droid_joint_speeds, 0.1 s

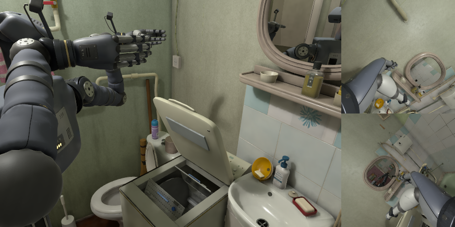R joints 109 32 -48 139 -128 90 -22, 359 11 1596, 36 93 -5, 93 -36 8, 96, tips 15 -12 123, 21 106 124, 4 106 125, -13 107 122, -28 104 102. L joints 15 61 69 137 65 -91 106, 340 459 1556, 92 -39 2, -39 -92 -7, 96, tips 15 12 123, 21 -106 124, 4 -106 125, -13 -107 122, -28 -104 102. Torso joints 869. Camera 555 -589 1688, -13 90 -43, 99 14 0

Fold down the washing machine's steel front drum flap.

[0.00, 0.00, 0.00, 0.00, 0.00, 0.00, 0.00, 0.00, 0.000, 0.000, 0.000, 0.000, 0.000, 0.000, 0.000, 0.000, 0.000, 0.000, 0.000, 0.000, 0.000, 0.000, 0.000, -0.08, -0.54, 0.59, -0.12, 0.57, -0.41, -1.14, 0.00, 0.000, 0.000, 0.000, 0.000, 0.000, 0.000, 0.000, 0.000, 0.000, 0.000, 0.000, 0.000, 0.000, 0.000, 0.000, 0.000]
